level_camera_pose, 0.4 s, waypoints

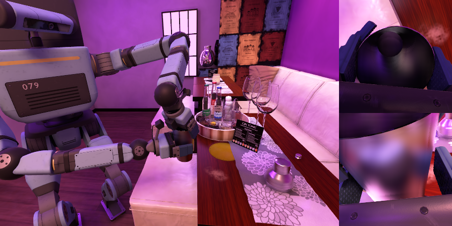R 39 341 549, 98 0 22, 22 0 -98, 94. L 39 289 551, 32 88 35, 73 0 -69, 83. Camera 1207, -2 37 93, 100 6 0
R510585387598500522522500402094 L510572388532588535573500431083

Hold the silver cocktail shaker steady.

R510585387598501522522500402054 L510572388532588535573500431060
